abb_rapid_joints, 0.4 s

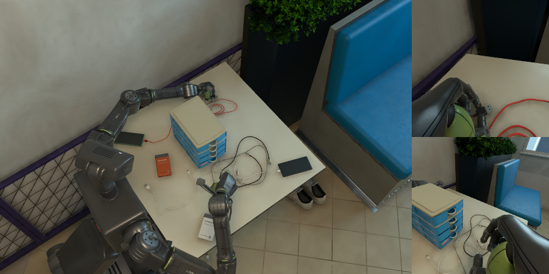R joints 57 51 -27 128 80 -82 55, 408 -122 257, -7 50 -86, 95 29 8, 11, tips 18 28 107, 18 66 108, 6 43 74, -10 40 66, -21 39 60. L joints 77 42 -95 52 58 -35 87, 711 391 3, 33 -31 -89, -69 -73 -1, 4, tips 18 -33 106, 18 -59 108, 7 -44 64, -10 -41 57, -22 -41 52. Torso joints 310. Base. Camera 33 -714 1812, 25 44 -86, 85 -52 -2
T_ROB_R: MoveAbsJ [56.5,50.7,-26.6,128.5,79.8,-82.3,55.5], vmax, fine, tool0;
T_ROB_R: g_MoveTo 11.3;
T_ROB_R: Set_thumb [17.7,28.4,106.5];
T_ROB_R: Set_index [17.7,66.1,107.7];
T_ROB_R: Set_middle [5.9,43.2,74.3];
T_ROB_R: Set_ring [-9.7,39.9,65.6];
T_ROB_R: Set_little [-21.5,39.2,59.8];
T_ROB_L: MoveAbsJ [76.7,41.5,-95.2,51.6,58.3,-35.3,86.5], vmax, fine, tool0;
T_ROB_L: g_MoveTo 3.6;
T_ROB_L: Set_thumb [17.9,-32.8,106.3];
T_ROB_L: Set_index [18.1,-59.2,108.2];
T_ROB_L: Set_middle [6.5,-43.7,64.2];
T_ROB_L: Set_ring [-9.6,-41.4,57.1];
T_ROB_L: Set_little [-21.7,-41.2,51.8];
Set_torso [309.6];
Set_base [0.0,0.0,0.0];

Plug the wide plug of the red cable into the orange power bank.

T_ROB_R: MoveAbsJ [56.6,50.8,-26.6,128.5,79.8,-82.4,55.5], vmax, fine, tool0;
T_ROB_R: g_MoveTo 11.5;
T_ROB_R: Set_thumb [17.7,27.9,106.4];
T_ROB_R: Set_index [17.6,66.3,107.7];
T_ROB_R: Set_middle [5.8,43.3,74.5];
T_ROB_R: Set_ring [-9.7,39.8,65.6];
T_ROB_R: Set_little [-21.1,39.3,59.2];
T_ROB_L: MoveAbsJ [76.8,44.0,-92.3,49.5,77.9,-31.1,56.9], vmax, fine, tool0;
T_ROB_L: g_MoveTo 0.0;
T_ROB_L: Set_thumb [17.9,-34.8,105.3];
T_ROB_L: Set_index [19.1,-55.2,106.2];
T_ROB_L: Set_middle [6.5,-43.9,65.8];
T_ROB_L: Set_ring [-9.8,-41.6,57.8];
T_ROB_L: Set_little [-20.8,-40.5,53.3];
Set_base [0.1,0.0,0.0];
